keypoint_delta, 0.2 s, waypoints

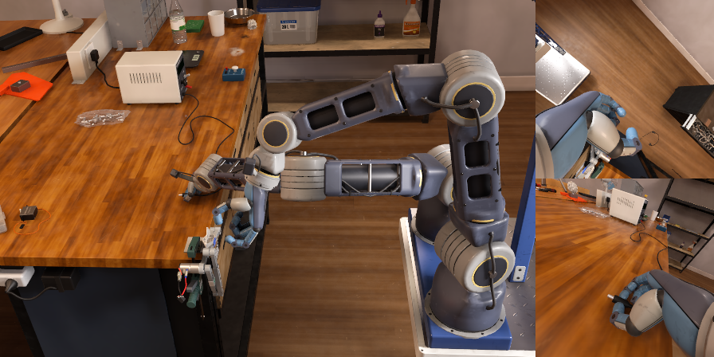R -289 999 1412, -53 85 5, 9 0 100, 2, tips 15 26 90, 17 45 92, 5 36 58, -8 34 52. L -129 701 873, -89 43 -12, -45 -84 30, 14, tips 14 -20 90, 14 -58 92, 5 -36 62, -9 -34 56. Camera 2003, -3 56 83, 100 6 0

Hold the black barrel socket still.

R500486499500501505499501496t499500500i500497498m500500499r500501499 L500500500498496501502504499t500501501i500500500m500500499r500500499
